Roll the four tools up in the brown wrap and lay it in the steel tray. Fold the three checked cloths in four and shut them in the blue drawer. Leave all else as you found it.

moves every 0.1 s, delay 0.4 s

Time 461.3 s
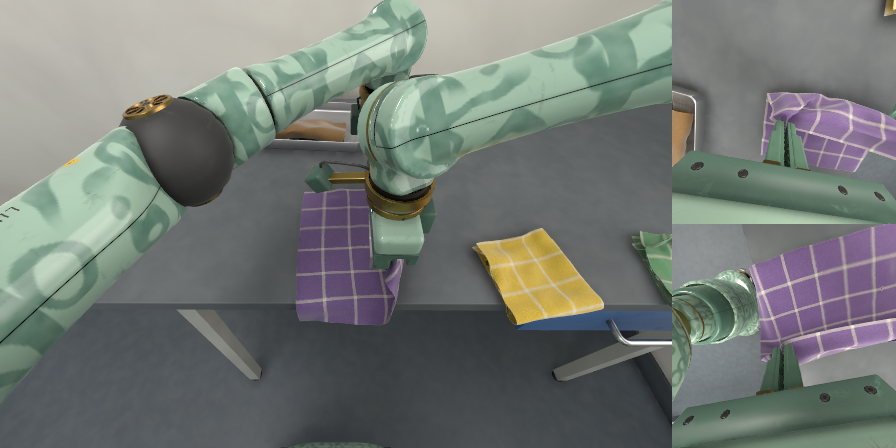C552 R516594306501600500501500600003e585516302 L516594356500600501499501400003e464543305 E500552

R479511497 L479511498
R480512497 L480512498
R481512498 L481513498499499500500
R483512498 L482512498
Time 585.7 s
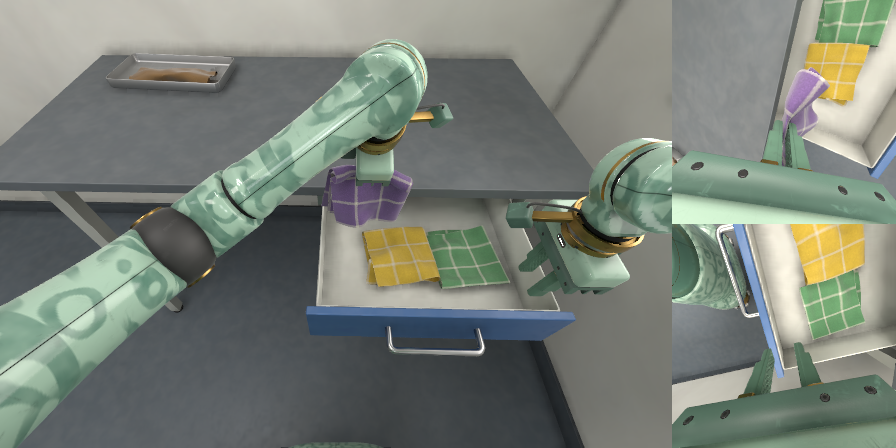C552 R575606305500600505501495600029e633535261 L513590348501593538499538407006e455572300 E500552

L499522466490500500500
L499522468491499500500
L499520472493500500500
L499517476494500500500
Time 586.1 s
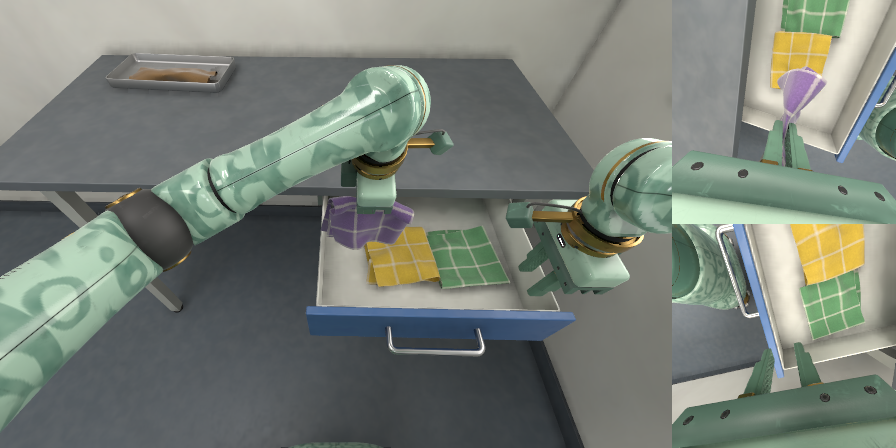C552 R575606305500600505501495600029e633535260 L513597335500598522498522402006e449568302 E500552

L499510486
hold
L500500499
hold
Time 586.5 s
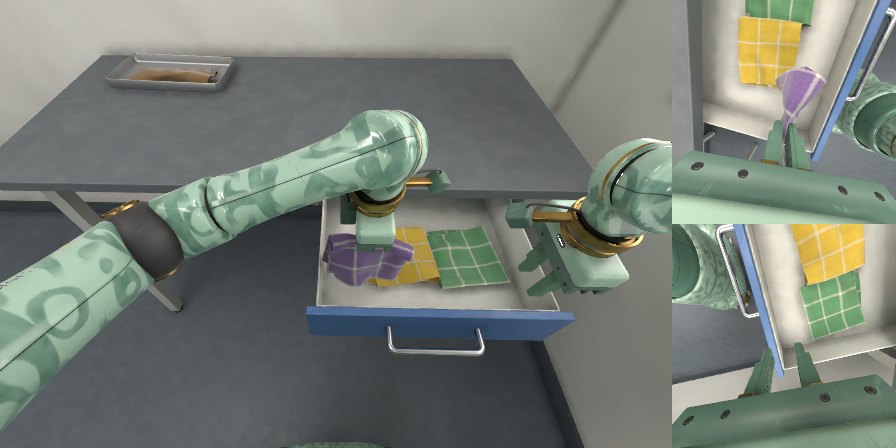C552 R575606305500600505501495600029e633535261 L513606322501599511499511401006e446571301 E500552

hold
hold
hold
hold
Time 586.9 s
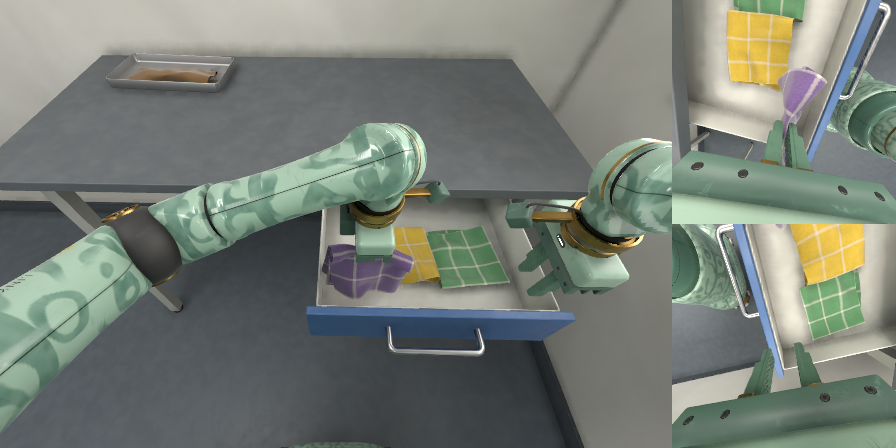C552 R575606305500600505501495600029e633535261 L513608320500600509499509400006e445573301 E500552

hold
hold
hold
hold
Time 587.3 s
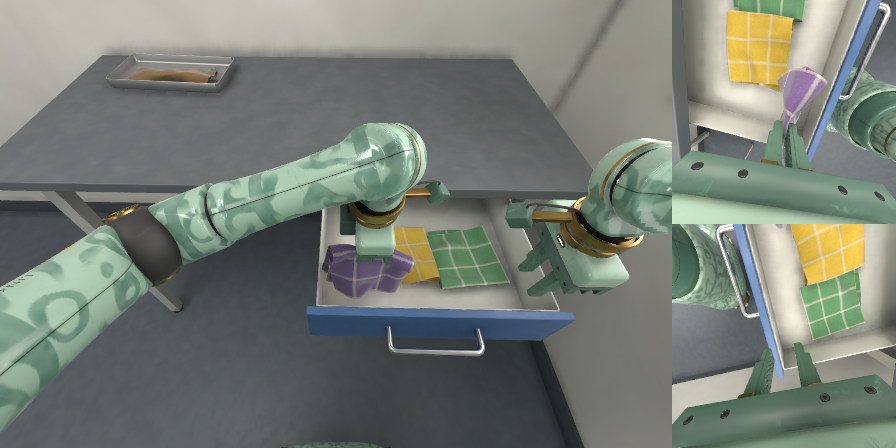C552 R575606305500600505501495600029e633535261 L513608320500600509499509400006e445573301 E500552

hold
hold
hold
hold
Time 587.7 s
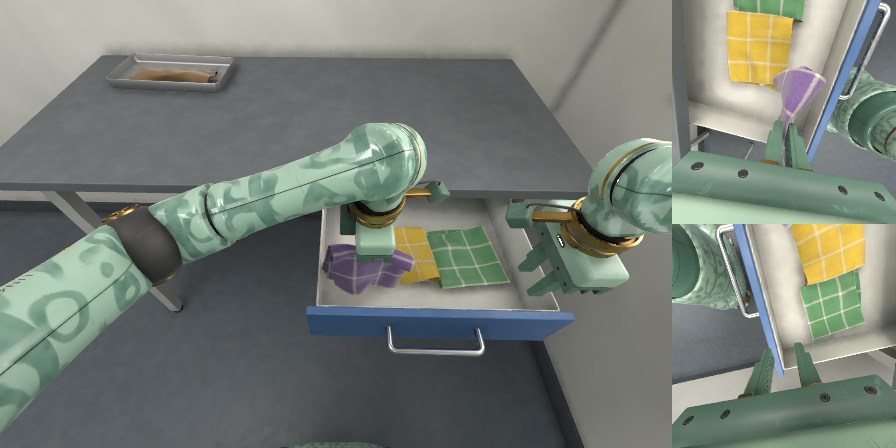C552 R575606305500600505501495600029e633535261 L513608320500600509499509400006e445573301 E500552

hold
hold
hold
hold
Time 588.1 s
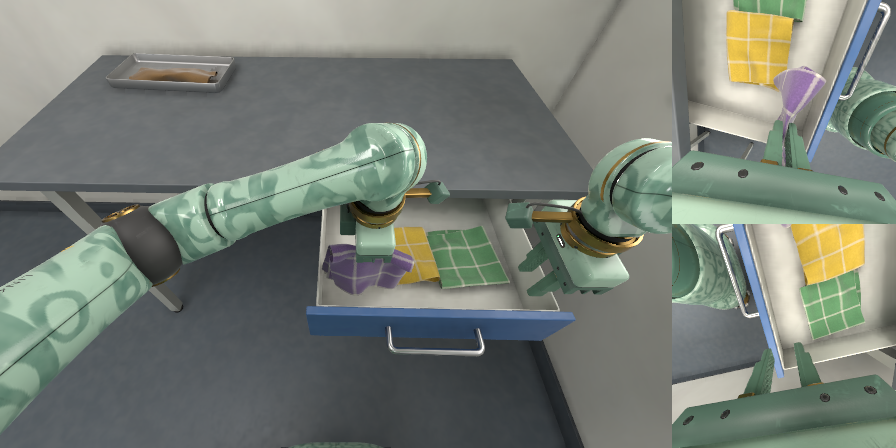C552 R575606305500600505501495600029e633535261 L513608320500600509499509400006e445573301 E500552

hold
hold
hold
hold
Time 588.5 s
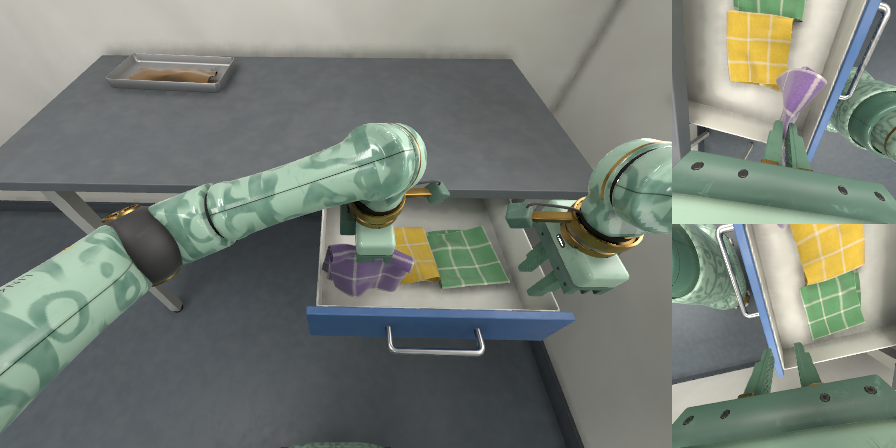C552 R575606305500600505501495600029e633535261 L513608320500600509499509400006e445573301 E500552

hold
L500499502
L502498514502500500500e506502499
L504497528504500500500e512503498
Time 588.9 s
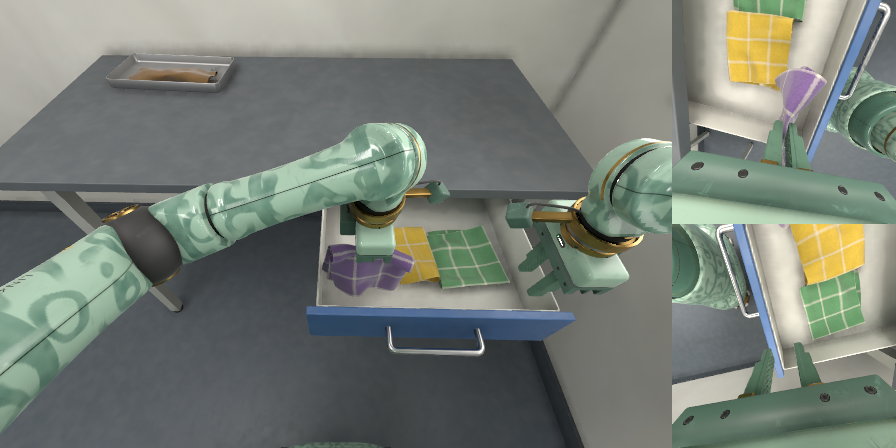C552 R575606305500600505501495600029e633535261 L513608320500600509499509400006e445573301 E500552

L505497539506500500500e515502498
L504498544507500500500e516500498
L503500546508500500500e515499498
L502502545508500500500
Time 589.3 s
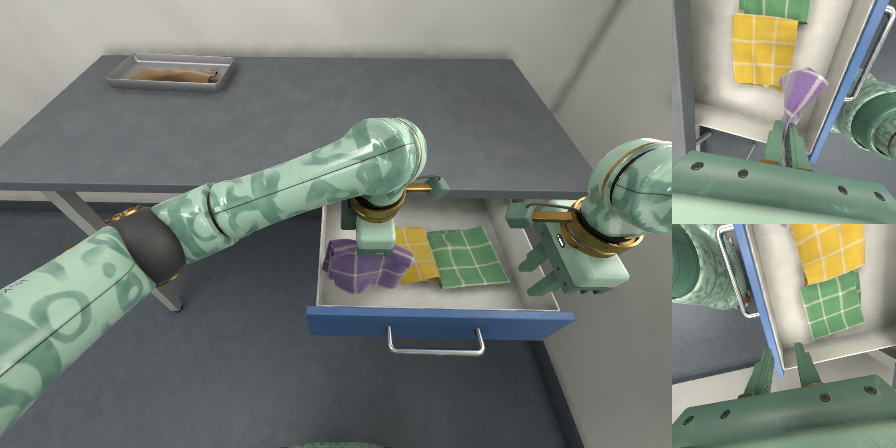C552 R575606305500600505501495600029e633535261 L514607324500599510499510401006e446573300 E500552

L501505541509500500500
L501508535509500499500
L500512527508500499500
L500514518506500499500
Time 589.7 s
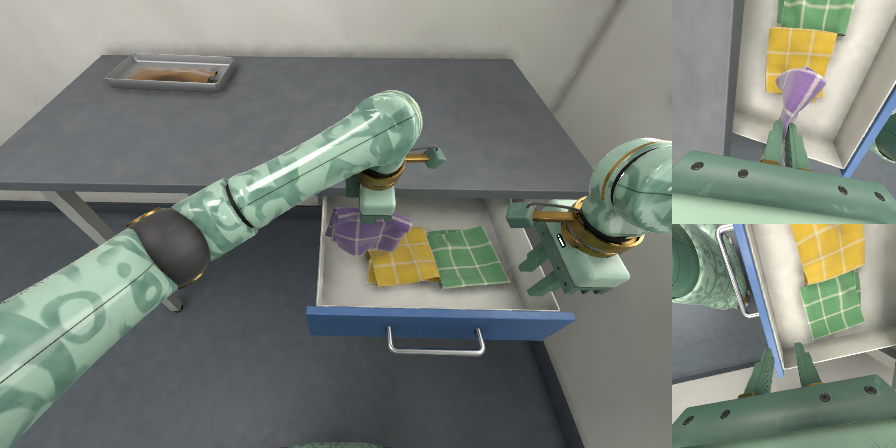C552 R575606305500600505501495600029e633535260 L515607342500598519499519402006e453573300 E500552

L500515508504501500500
L500515500
L500513492
L500511485
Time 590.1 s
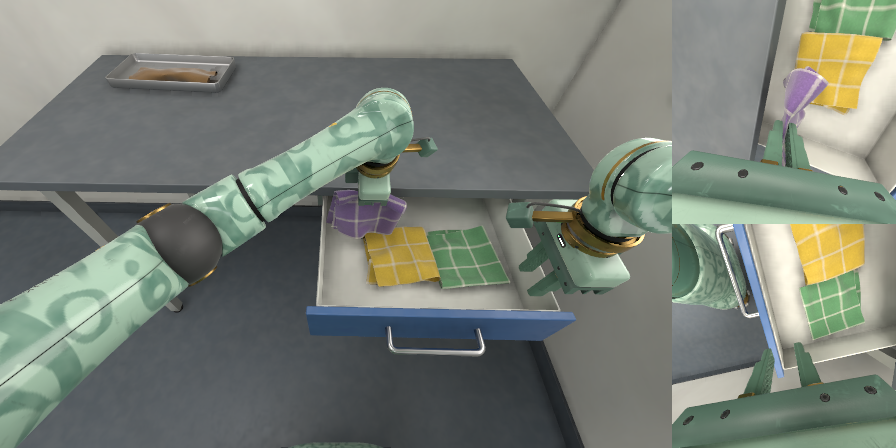C552 R575606305500600505501495600029e633535260 L515612355500596528499528404006e456571300 E500552

L500511481500500499500
L500513479498499499500
L500514478497500500500
L500515478497500500500
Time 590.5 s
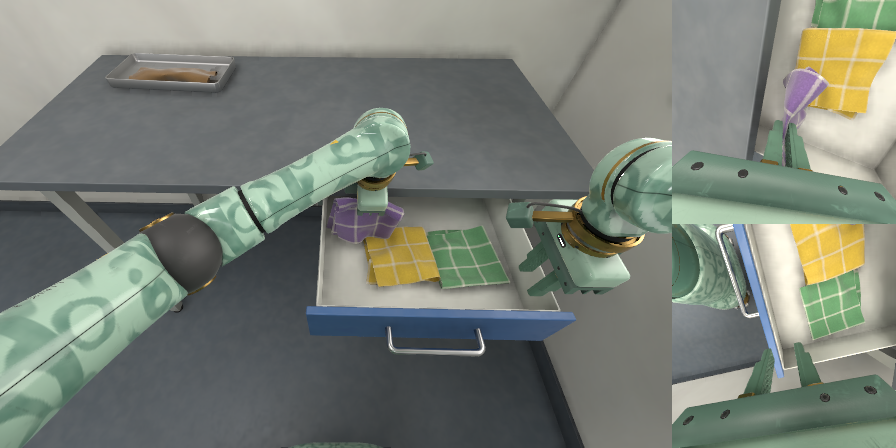C552 R575606305500600505501495600029e633535260 L515618354500595531498531405006e456574298 E500552

L499516479497500500500
L499517480
L500518481498500500500
L500518482497500500500
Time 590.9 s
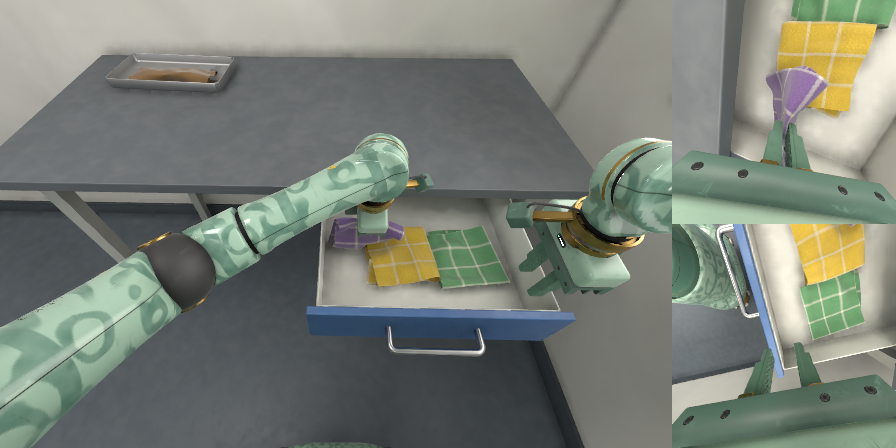C552 R575606305500600505501495600029e633535260 L515623346501596528499528404006e453579296 E500552

L500518484497500500500
L500518486497500500500
L500515488497500500500
L499513489497500500500
